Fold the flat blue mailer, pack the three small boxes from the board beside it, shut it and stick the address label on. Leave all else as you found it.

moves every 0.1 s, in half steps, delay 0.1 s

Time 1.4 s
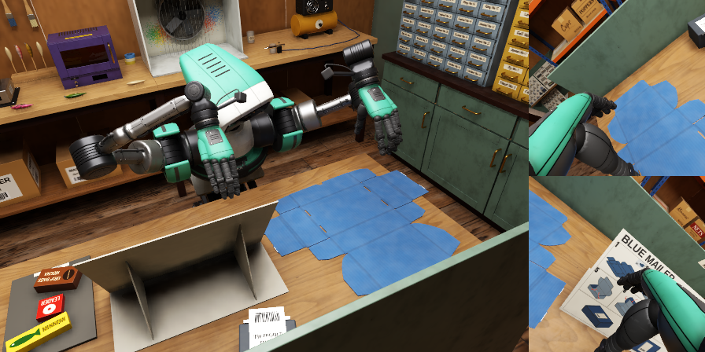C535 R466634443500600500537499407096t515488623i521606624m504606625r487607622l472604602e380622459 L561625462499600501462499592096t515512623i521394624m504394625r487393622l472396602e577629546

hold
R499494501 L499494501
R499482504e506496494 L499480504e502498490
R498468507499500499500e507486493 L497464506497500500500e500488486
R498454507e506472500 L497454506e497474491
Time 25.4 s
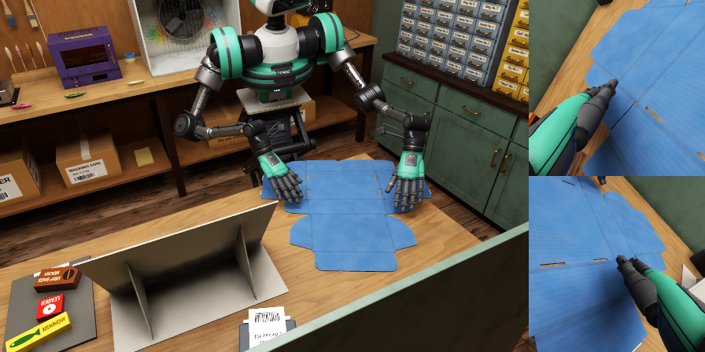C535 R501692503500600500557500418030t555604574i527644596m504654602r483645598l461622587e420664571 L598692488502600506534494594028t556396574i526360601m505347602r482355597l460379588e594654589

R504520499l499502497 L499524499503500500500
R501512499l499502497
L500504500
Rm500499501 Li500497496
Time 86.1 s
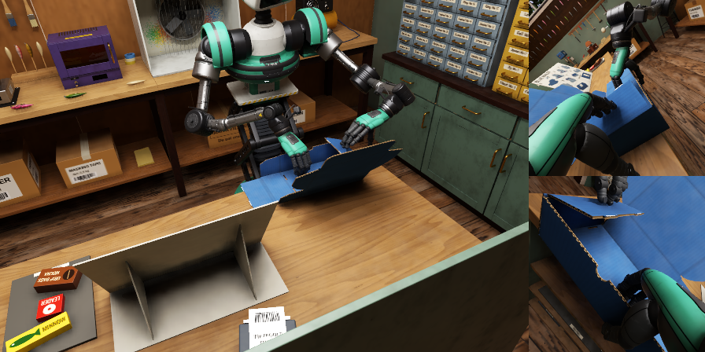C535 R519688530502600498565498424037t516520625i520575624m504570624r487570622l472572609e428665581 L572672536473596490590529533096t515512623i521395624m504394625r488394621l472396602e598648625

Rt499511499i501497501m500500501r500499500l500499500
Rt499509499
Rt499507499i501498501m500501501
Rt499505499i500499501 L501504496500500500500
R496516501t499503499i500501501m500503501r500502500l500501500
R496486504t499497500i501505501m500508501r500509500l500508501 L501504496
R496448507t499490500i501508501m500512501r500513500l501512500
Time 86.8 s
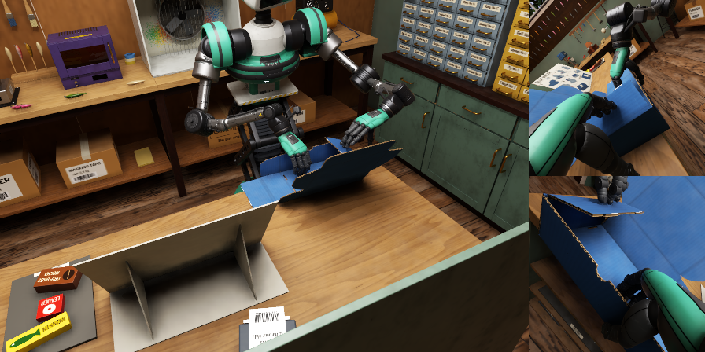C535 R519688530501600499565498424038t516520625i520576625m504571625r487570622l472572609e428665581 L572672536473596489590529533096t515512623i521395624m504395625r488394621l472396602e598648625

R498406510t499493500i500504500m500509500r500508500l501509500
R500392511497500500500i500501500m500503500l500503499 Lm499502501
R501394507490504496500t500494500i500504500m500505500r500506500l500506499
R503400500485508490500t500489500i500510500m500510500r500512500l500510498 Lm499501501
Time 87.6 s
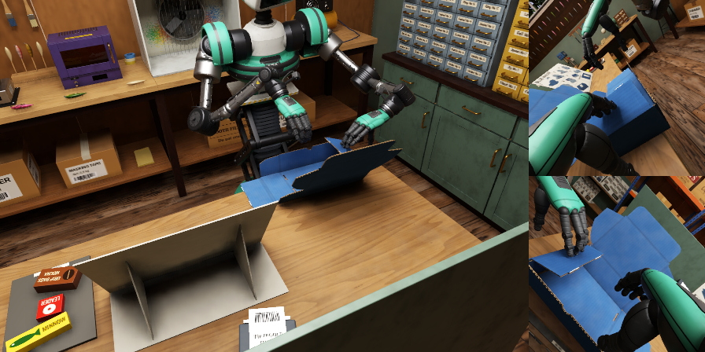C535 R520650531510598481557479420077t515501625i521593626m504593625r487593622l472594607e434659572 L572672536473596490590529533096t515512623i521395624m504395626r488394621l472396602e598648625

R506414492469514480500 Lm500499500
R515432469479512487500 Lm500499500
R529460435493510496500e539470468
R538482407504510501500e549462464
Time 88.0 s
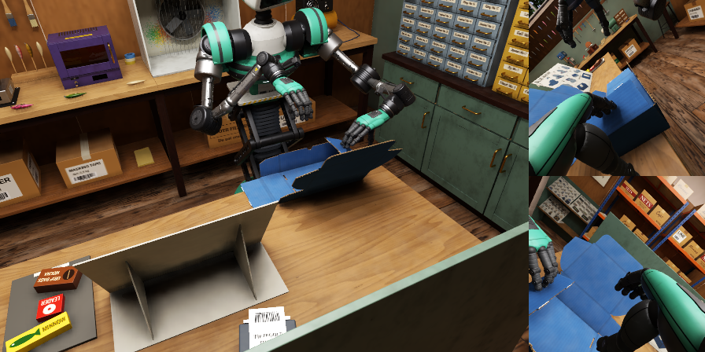C535 R522635528519591464546459421078t515501625i521593626m504593625r487593622l472595607e437657569 L572672536473596490590529533096t515512623i521395624m504395626r488394621l472396602e598648625

R541492396510510504500e554458467 Lm500499500
R540492395510508504500e559454469
R540492395510508504500e559448471
R540494395510508504500e550434466 Lm499500500
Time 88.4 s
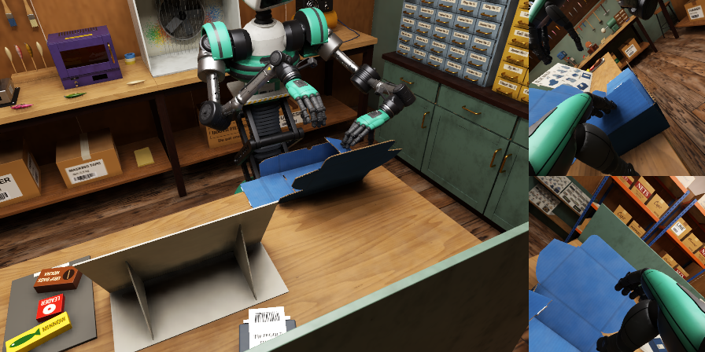C535 R531631505513594468541466416078t515500625i521593626m504593625r487593622l472595607e451645561 L572672536473596490590529533096t515512623i521395624m504393625r488394621l472396602e598648625

R543494395508510506500e540410461
R539498393507508504500e542410468
R536502393504506501500e555422485
R534514400503504500500e562436498
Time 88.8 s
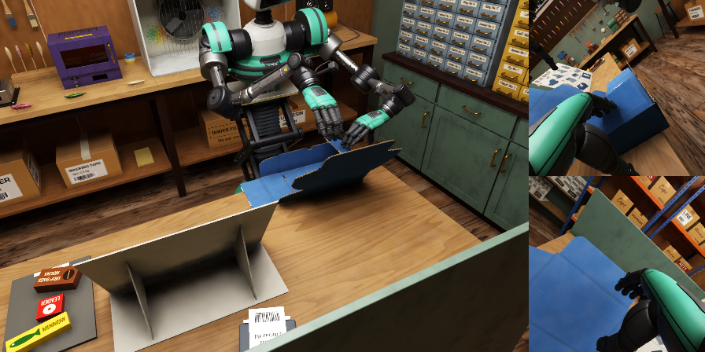C535 R539630483508596475538474411078t515501625i521593626m504593625r487593622l472595607e462627555 L572672536473596490590529533096t515512623i521395624m504393625r488394621l472396602e598648625

R533520410
R524528424 Lm500501500
R512542455
R502556484
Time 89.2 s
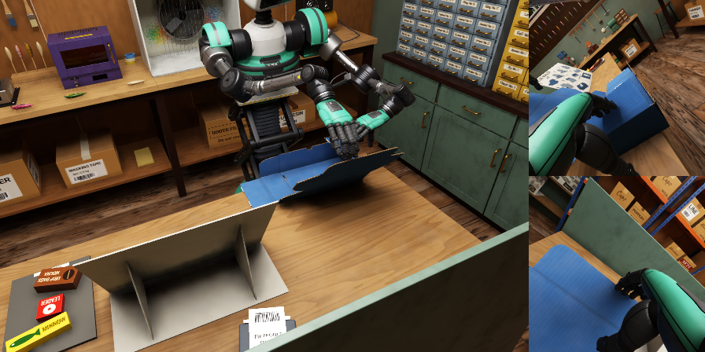C535 R545634467507597476537475410078t515501625i521593626m504593625r487593622l472595607e472617556 L572672536473596490590529533096t515512623i521395624m504393625r488394621l472396602e598649625

R497564500
R494552506 Lm500502501
R491522522496500499500
R487492541494500497500
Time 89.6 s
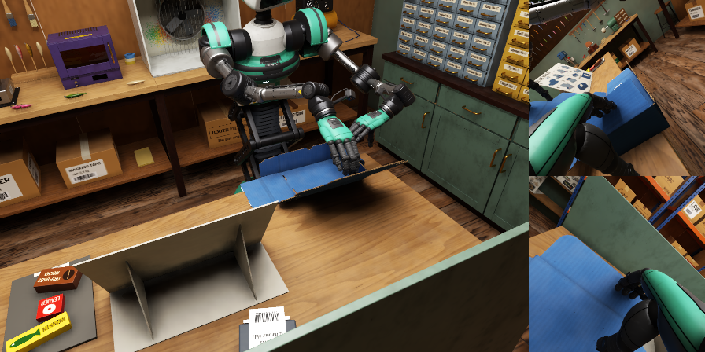C535 R545645466508596475536474411078t515501625i521593626m504593625r487593622l472595607e470625557 L572672536473596490590529533096t515512623i521395624m504393625r488394621l472396602e598648625

R484476549493500496500 Lm499502501
R482474551493500496500
R482476551493500498500
R482478551493500498500
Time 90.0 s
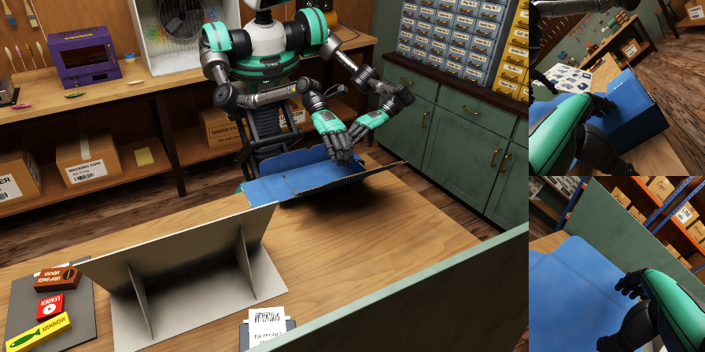C535 R542641476510594469535467412078t515501625i521593626m504593625r487593622l472595607e460634557 L572672536473596490590529533096t515512623i521395624m504393625r488394621l472396602e598648625

R482482551493500498500 Lm500502500
R482484551493500496500
R482484551493500496500
R482482551492498497500
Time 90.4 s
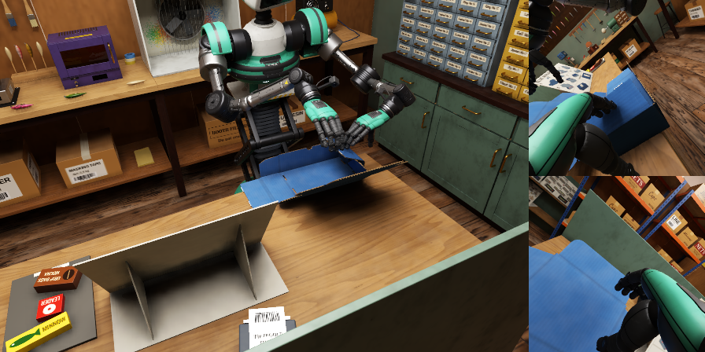C535 R538637487513592463534461415078t515501625i521593626m504593625r487593622l472595607e452640558 L572672536473596490590529533096t515512623i521395624m504393625r488394621l472396602e598649625

R482486551493498498500
R482490548496500499500
R484494546496500499500
R484496544496500499500 Lm500503501
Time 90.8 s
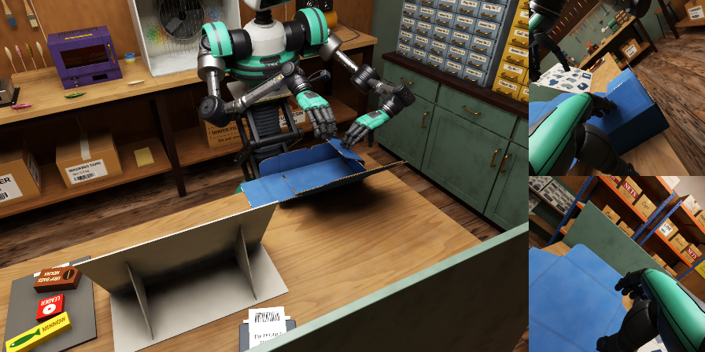C535 R534634497515590458534456417078t515501625i521593626m504593625r487593622l472595607e447645560 L572672536473596490590529533096t515512623i521395624m504393625r488394621l472396602e598648625

R485498545497500500500
R484496544497500500500
R484496544496500499500
R487498541
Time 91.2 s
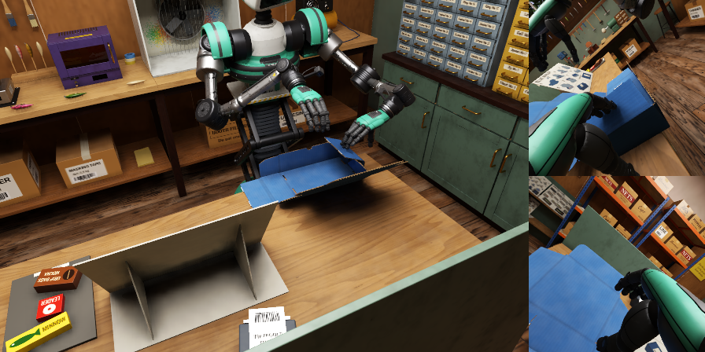C535 R531634505515588456534453418078t515501625i521593626m504593625r487593622l472595607e444647561 L572672536473596490590529533096t515512623i521395624m504393625r488394621l472396602e598648625

R492500524
R497500508
R500500500500500500500
hold
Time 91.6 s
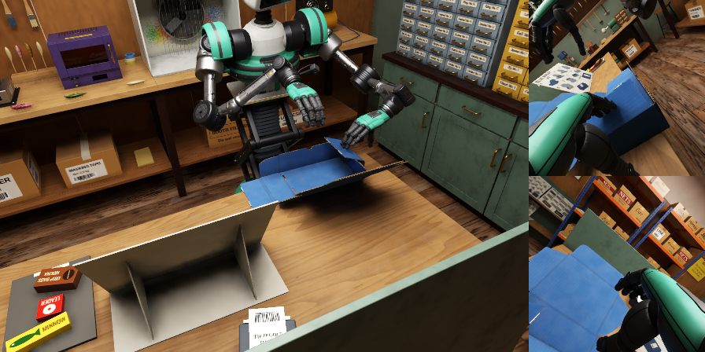C535 R529633511516587454533452419078t515501625i521593626m504593625r487593622l472595607e442649563 L572672536473596490590529533096t515512623i521395624m504394625r488394621l472396602e598648625

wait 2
R499500504 L499502504 B502500500
R497500511 L497502511 B505500500
R495500515 L495504515 B508500500
R494500520 L493504521m500502501 B511500500
